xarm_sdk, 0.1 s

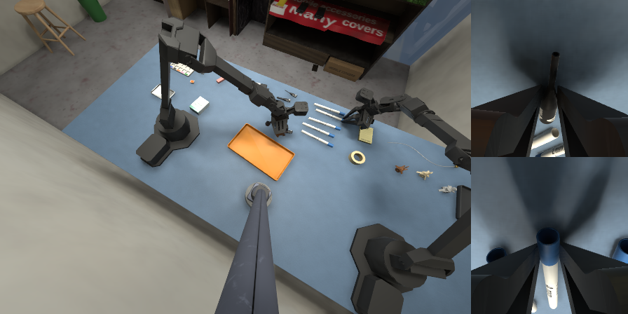R 529 -164 15, -4 50 -87, -100 -8 -1, 13. L 324 44 16, 22 -46 -86, 87 48 -4, 11. Camera -113 30 642, 30 20 -93, 54 -84 0
right.set_servo_cartesian([529.0, -163.7, 15.2, -179.5, 29.8, -84.9])
right.set_gripper_position(169)
left.set_servo_cartesian([323.8, 43.6, 15.5, -177.3, 30.7, 120.3])
left.set_gripper_position(137)

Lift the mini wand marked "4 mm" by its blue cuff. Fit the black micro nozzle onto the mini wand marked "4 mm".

right.set_servo_cartesian([527.7, -164.1, 15.2, -179.8, 29.7, -85.3])
right.set_gripper_position(117)
left.set_servo_cartesian([321.8, 44.9, 15.7, -177.3, 30.0, 120.0])
left.set_gripper_position(82)
